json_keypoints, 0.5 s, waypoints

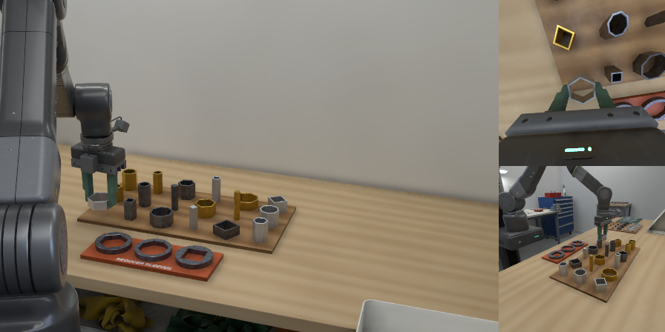R 605 179 855, 1 0 -100, -10 -99 0, 49. Base. Camera -599 -496 1476, 90 25 -37, 28 -96 3
{"arm": {"points": [603.9, 179.3, 975.1, 608.2, 213.6, 855.1, 601.1, 144.8, 855.1]}, "base": [0.0, 0.0, 0.000]}

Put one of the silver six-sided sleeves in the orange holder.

{"arm": {"points": [513.1, 108.3, 978.4, 514.1, 138.4, 858.5, 512.7, 78.9, 858.4]}}
